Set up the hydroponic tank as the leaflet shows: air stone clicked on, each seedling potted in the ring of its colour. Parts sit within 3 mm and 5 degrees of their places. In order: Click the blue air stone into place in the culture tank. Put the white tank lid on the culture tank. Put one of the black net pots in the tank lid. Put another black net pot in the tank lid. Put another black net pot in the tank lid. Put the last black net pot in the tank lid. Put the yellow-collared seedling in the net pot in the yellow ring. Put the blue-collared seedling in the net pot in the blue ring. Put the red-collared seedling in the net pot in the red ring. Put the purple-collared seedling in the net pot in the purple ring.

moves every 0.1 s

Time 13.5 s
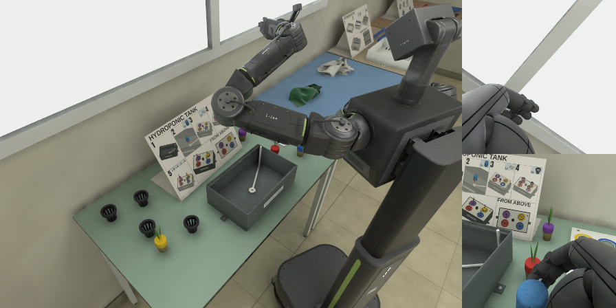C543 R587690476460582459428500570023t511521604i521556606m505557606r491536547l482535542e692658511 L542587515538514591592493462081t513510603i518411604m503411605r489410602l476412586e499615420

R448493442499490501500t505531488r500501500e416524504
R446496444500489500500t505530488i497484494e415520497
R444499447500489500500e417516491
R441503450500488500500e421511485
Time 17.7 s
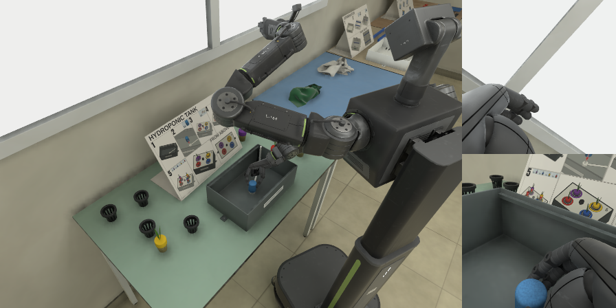C543 R523723444477582448408500540023t514520605i521556606m504556605r491536547l482536542e626679483 L542587514538513591592493462081t513510603i518411604m503411605r489410602l476412586e499615420

hold
Rt502534486
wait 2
Rt501518495i498491498m500492497
Rt501500500i501500500m500499500
Rt500499500i500501500m500501500
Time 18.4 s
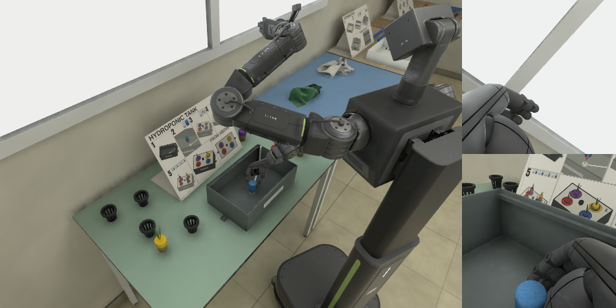C543 R523722444477582448409500540027t514517605i521557606m504556606r491536547l482536542e626679483 L542587514538513591592493462081t513510603i518411604m503411605r489410602l476412586e499615421

Rt500499500i500502500m500502500
Rt500499500i500502500m500502500
Ri500503500m500503500
Rt500494499i500507499m500508499r500498502l500499503
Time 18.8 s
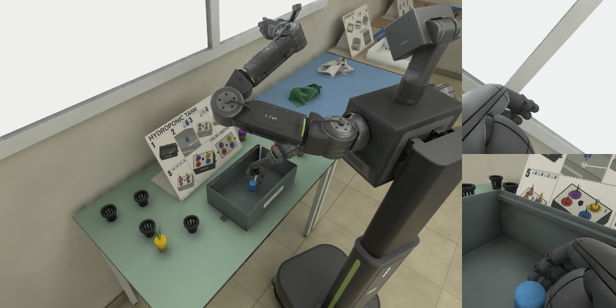C543 R523722444477582448409500540031t514516605i521560606m504560606r491536547l482535543e626679483 L542587514538513591592493462081t513510603i518411604m503411605r489410602l476412586e499615421

Rt500491499i499512499m501512499r500497503l500499502
Rt499491500i499511500m501511500r500499505l501498504
Ri499507500r500500504l500499502
Rl501498503
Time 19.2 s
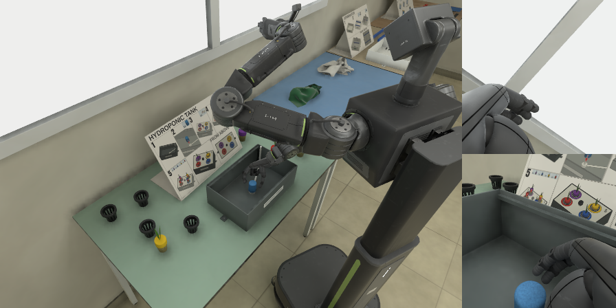C543 R523722444477582448408500540054t513506605i520572605m505572605r492534553l482533547e626679483 L542587514538513591592493462081t513510603i518411604m503411605r489410602l476412586e499615421

Rr500500502l501499502
Rr500500502l501499502
hold
Rr500500502l500500501
hold
hold
Rl500501501
hold
R502499499
hold
hold
R502499500
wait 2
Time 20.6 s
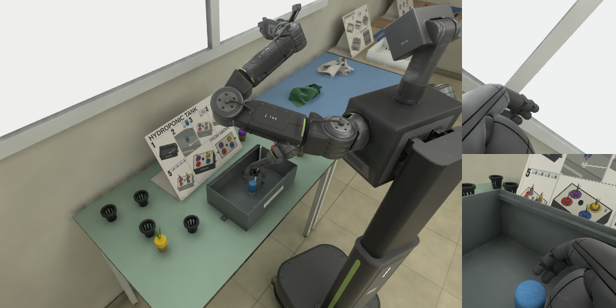C543 R524722444477582448408500540054t512506605i520572605m505572605r492534556l482533550e626679483 L542587514538513591592493462081t513510603i518411604m503411605r489410602l476412586e499615420

R503490502
R505479505
R510464510500501500500
R516454516499503501500
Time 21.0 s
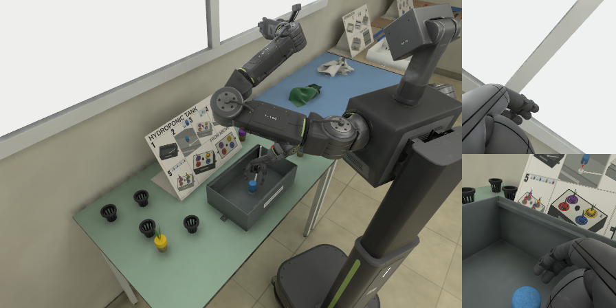C543 R525717445477582448409500541054t512506605i520572605m505572605r492534556l482533550e627678486 L542587514538513591592493462081t513510603i518411604m503411605r489410602l476412586e499615420

R524446522499506502500e520486533
R532444528498509502500e527486536
R539446533497512503500e535488536
R545451537496514503500
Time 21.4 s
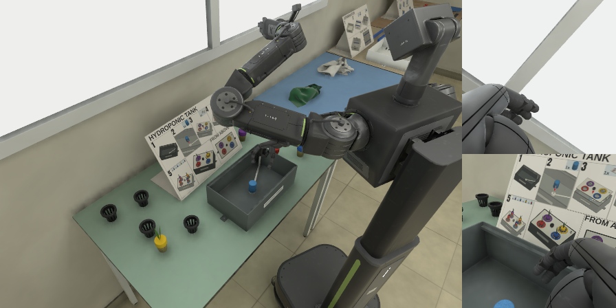C543 R533700453470581449413499548054t512506605i520572605m505572605r492534556l482533550e635674496 L542587514539513591592493462081t513510603i518411604m503411605r489410602l476412586e499615420

R550459541496516504500
R554467544496517504500
R557476547496518504500
R559483548496518504500e568501513
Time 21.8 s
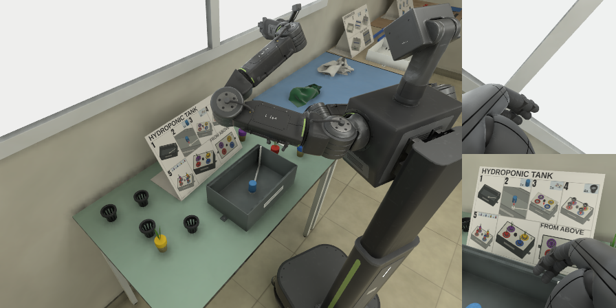C543 R549688467458577452423498564054t512506605i520572605m505572605r492534556l482533550e653675503 L542587514539513591592493462081t513510603i518411604m503411605r489410602l476412586e499615420

R560489549496519504500e572499509
R561494549496519504500e574497504
R561497549496519505500e576495498
R561499549496519505500e576491493
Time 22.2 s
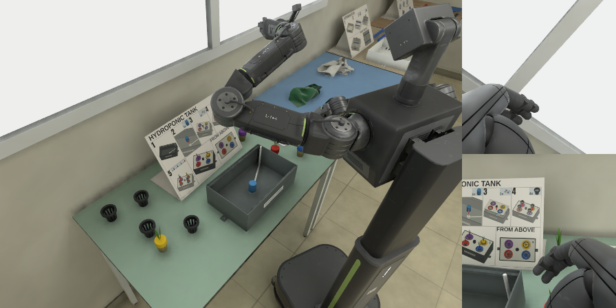C543 R567685483445573459438497578054t512506605i520572605m505572605r492534556l482533550e676674505 L542587515539513591592493462081t513510603i518411604m503411605r489410602l476412586e499615420

R560500549496519504500e575485490
R560499549496518504500e572479487
R560498548496517504500e570473485
R560497548497516504500e566467484
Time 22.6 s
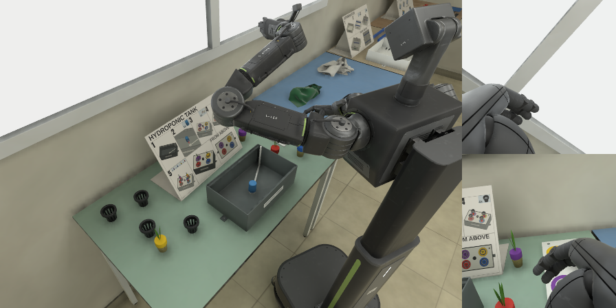C543 R586685499434568468455498589054t512506605i520572605m505572605r492534556l482533550e700669501 L542587515539513591592494462081t513510603i518411604m503411605r489410602l476412586e499615420

R558496548497514503500
R555494546498512503500
R550495542499509502500
R543497536
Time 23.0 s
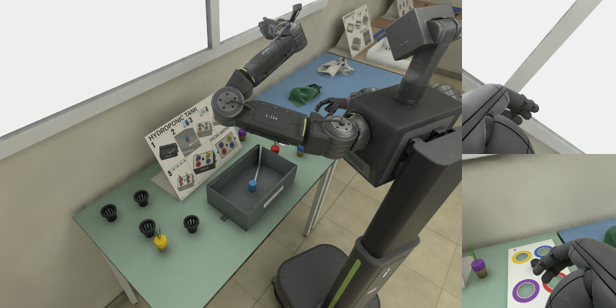C543 R603684514428565476468500595054t512506605i520572605m505572605r492534556l482533550e718656496 L542587515539513591592494462081t513510603i518411604m503411605r489410602l476412586e499615420

R532502527
R523507519
R513507510
hold
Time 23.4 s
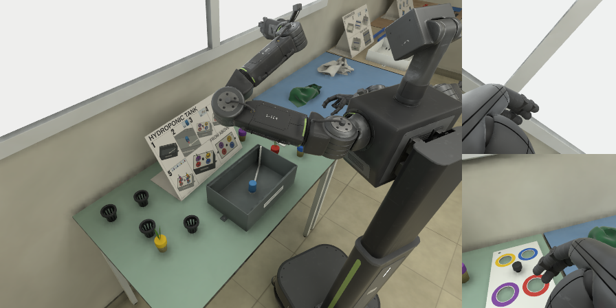C543 R612685522427564477470500595054t512506605i520572605m505572605r492534556l482533550e724649493 L542587515538513591592494462081t513510603i518411604m503411605r489410602l476412586e499615420

hold
hold
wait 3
R499500498
hold
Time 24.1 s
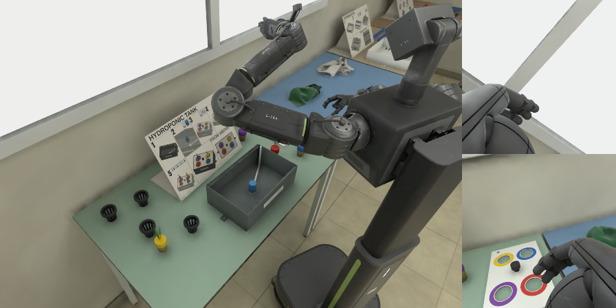C543 R613685522427564477470500595054t512506605i520572605m505572605r492534556l482533550e725649492 L542587515538513591592494462081t513510603i518411604m503411605r489410602l476412586e499615420

hold
hold
hold
B498500501
B493498504
